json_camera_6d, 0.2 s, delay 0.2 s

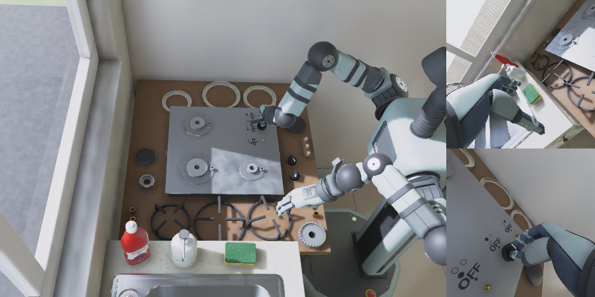R 149 -101 1729, -8 53 84, 0 -85 53, 7, tips 12 30 104, 19 49 105, 5 49 105, -8 36 47. L 207 164 1259, -6 58 81, 100 1 7, 81, tips 13 10 103, 18 -89 104, 3 -89 105, -11 -90 102. Base. Camera 1429, 6 -58 -81
{"right": {"position": [0.149, -0.101, 1.729], "rotation": [-0.997, -0.043, -0.069, -0.001, -0.846, 0.533], "gripper": 0.007, "thumb": [0.012, 0.030, 0.104], "index": [0.019, 0.049, 0.105], "middle": [0.005, 0.049, 0.105], "ring": [-0.008, 0.036, 0.047]}, "left": {"position": [0.207, 0.164, 1.259], "rotation": [-0.033, -0.817, 0.575, 0.998, 0.008, 0.070], "gripper": 0.081, "thumb": [0.013, 0.010, 0.103], "index": [0.018, -0.089, 0.104], "middle": [0.003, -0.089, 0.105], "ring": [-0.011, -0.090, 0.102]}, "base": [0.000, 0.000, 0.000]}

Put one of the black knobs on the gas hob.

{"right": {"position": [0.151, -0.100, 1.734], "rotation": [-0.997, -0.055, -0.059, 0.015, -0.846, 0.534], "gripper": 0.000, "thumb": [0.015, 0.046, 0.098], "index": [0.018, 0.041, 0.102], "middle": [0.004, 0.041, 0.101], "ring": [-0.008, 0.036, 0.047]}, "left": {"position": [0.206, 0.165, 1.259], "rotation": [-0.033, -0.817, 0.575, 0.997, 0.009, 0.070], "gripper": 0.081, "thumb": [0.013, 0.010, 0.103], "index": [0.018, -0.089, 0.104], "middle": [0.003, -0.089, 0.105], "ring": [-0.011, -0.090, 0.102]}, "base": [0.000, 0.000, 0.000]}
